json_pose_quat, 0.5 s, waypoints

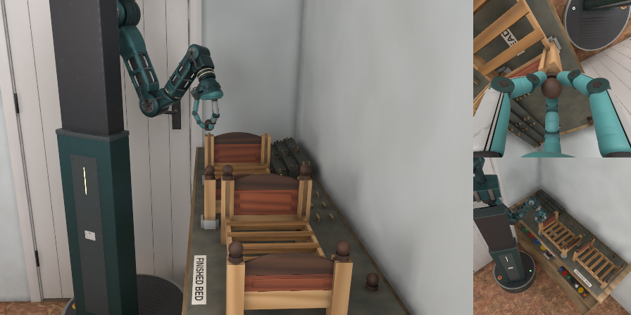R 46 -371 232, 0 0 -100, 54 84 0, 17, tips 0 -17 152, 14 8 152, -15 9 152. Base. Camera -1280 -1055 580, 88 38 -30, 40 -91 2
{"arm": {"position": [0.046, -0.371, 0.232], "rotation": [0.002, 0.283, 0.959, 0.002], "gripper": 0.017, "thumb": [0.000, -0.017, 0.152], "index": [0.014, 0.008, 0.152], "middle": [-0.015, 0.009, 0.152]}, "base": [0.000, 0.000, 0.000]}

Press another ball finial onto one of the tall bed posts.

{"arm": {"position": [0.046, -0.372, 0.223], "rotation": [-0.004, 0.282, 0.959, -0.003], "gripper": 0.002, "thumb": [0.000, -0.002, 0.145], "index": [-0.004, -0.004, 0.141], "middle": [0.002, -0.001, 0.142]}}
